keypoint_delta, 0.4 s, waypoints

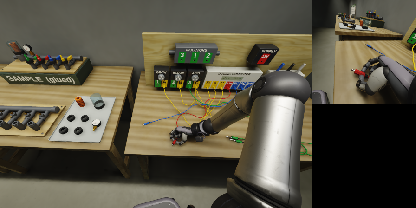R 91 597 281, -45 79 -42, -68 0 73, 3, tips 13 27 91, 17 46 92, 5 38 52, -8 36 46. Base. Head -12 48. Camera 603, 0 74 67, 100 0 0

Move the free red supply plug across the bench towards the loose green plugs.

R498502498505499496497499505t500495500i500505500m500500500r500500500 B500500500
